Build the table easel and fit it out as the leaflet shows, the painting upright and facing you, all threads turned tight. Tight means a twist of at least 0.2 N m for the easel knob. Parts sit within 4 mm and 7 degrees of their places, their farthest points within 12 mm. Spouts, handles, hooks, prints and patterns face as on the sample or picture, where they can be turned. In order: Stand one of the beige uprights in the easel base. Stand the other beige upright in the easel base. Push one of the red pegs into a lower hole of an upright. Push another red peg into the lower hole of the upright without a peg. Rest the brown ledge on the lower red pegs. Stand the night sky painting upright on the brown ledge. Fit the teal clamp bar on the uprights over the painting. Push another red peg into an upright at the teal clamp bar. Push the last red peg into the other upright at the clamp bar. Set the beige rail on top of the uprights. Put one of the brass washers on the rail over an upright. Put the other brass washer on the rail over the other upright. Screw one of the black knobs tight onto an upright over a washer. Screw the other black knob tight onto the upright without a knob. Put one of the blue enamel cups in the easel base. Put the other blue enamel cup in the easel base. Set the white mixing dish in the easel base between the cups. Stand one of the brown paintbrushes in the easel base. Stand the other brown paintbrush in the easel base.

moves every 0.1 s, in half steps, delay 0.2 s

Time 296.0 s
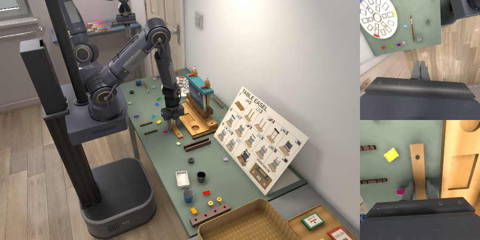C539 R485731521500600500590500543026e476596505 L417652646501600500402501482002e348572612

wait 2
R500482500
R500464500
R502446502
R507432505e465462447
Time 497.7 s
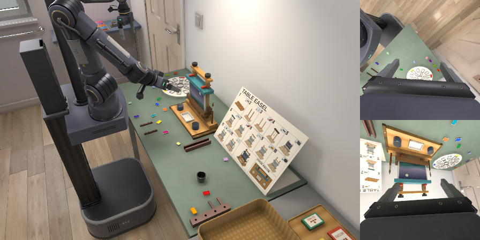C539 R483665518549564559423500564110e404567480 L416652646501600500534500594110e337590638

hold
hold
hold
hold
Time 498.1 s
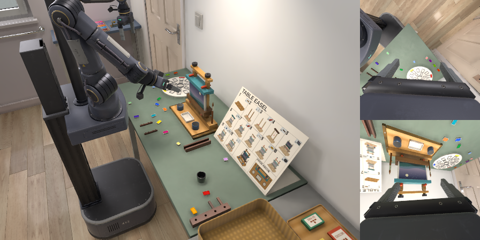C539 R483665518549564559423500564110e404567480 L416651646501600500534500594110e337590638

done
